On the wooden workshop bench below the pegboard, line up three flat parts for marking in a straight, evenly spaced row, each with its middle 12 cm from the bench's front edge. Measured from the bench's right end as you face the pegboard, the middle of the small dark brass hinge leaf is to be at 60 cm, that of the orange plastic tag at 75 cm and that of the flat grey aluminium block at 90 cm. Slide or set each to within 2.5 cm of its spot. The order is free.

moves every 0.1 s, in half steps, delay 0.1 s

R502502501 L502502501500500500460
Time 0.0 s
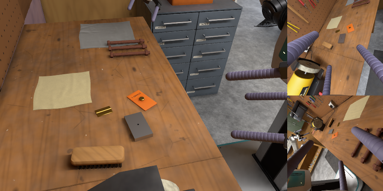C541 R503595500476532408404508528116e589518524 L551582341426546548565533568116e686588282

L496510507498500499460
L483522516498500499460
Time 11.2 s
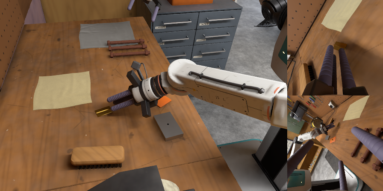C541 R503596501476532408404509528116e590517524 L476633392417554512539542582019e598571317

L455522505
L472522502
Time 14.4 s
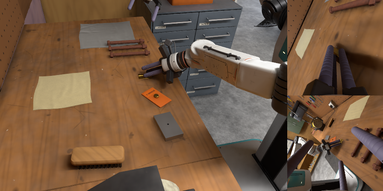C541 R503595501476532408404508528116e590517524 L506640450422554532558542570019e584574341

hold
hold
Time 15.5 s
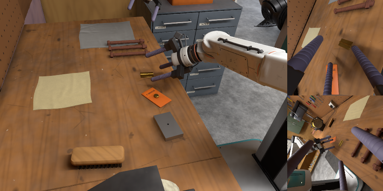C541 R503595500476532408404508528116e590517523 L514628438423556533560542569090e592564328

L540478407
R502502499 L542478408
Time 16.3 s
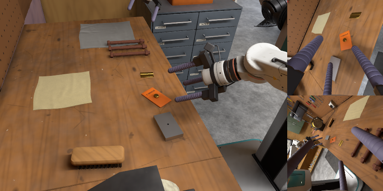C541 R503595500476532408404509528116e590518524 L531617397424556533560542569090e629562294

R502500499 L539482409
L537482417
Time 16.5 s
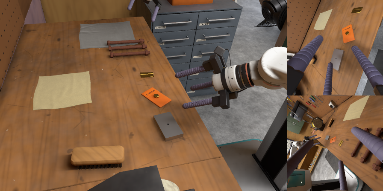C541 R503595500476532408404509528116e590518524 L536614387424555533560542569090e642564288

L529486436
L519490456
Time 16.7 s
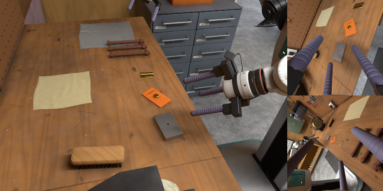C541 R503595500476532408404508528116e590518524 L540611378424555533560542569090e654568284

L511498478
hold
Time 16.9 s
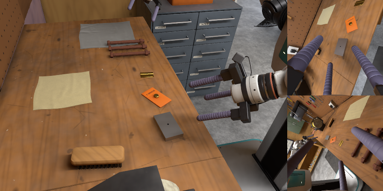C541 R504595500476532408404508528116e590518524 L542610373424555533560542569090e660570283

L500502500
hold
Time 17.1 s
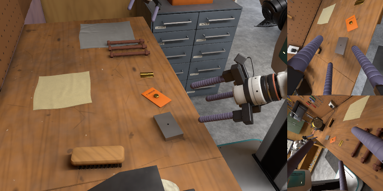C541 R503595500476532408404508528116e590518524 L542610372424556533560542568090e661571283

hold
hold
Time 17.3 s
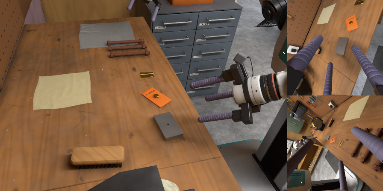C541 R503595500476532408404509528116e590518524 L542610372424556533560542569090e661571283

hold
hold
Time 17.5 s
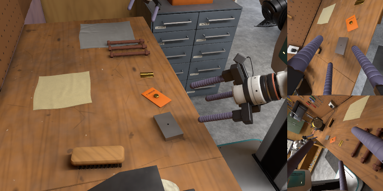C541 R503595500476532408404508528116e590518524 L542610372424556533560542569090e661571283

hold
hold
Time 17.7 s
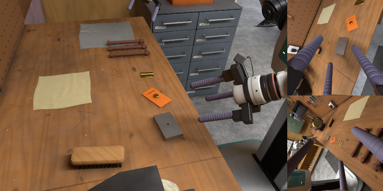C541 R503595500476532408404508528116e590518524 L542610372424556533560542569090e661570283

hold
hold
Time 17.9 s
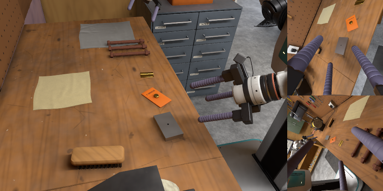C541 R503595500476532408404508528116e590518524 L542610372424556533560542569090e661570283

done
